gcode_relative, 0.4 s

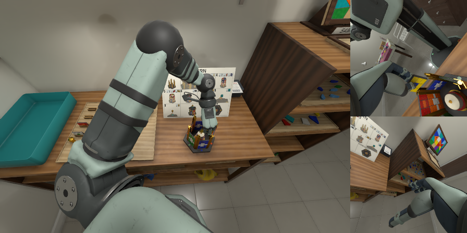R 404 -253 422, 1 0 -100, 100 0 1, 81, tips 13 -10 103, 18 89 104, 3 90 105, -11 90 102. L 437 88 197, 11 -13 -98, 81 59 1, 0, tips 10 -33 103, 20 -43 105, 6 -45 106, -8 -36 47. Base. Head 33 53. Camera 117 40 683, 50 33 -80, 55 -84 0

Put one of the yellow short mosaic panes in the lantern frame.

T1 G91 G1 X-0.4 Y-0.6 Z0.0
T2 G91 G1 X2.4 Y2.1 Z-5.8 A-4.1 B-12.8 C4.2 S0.0
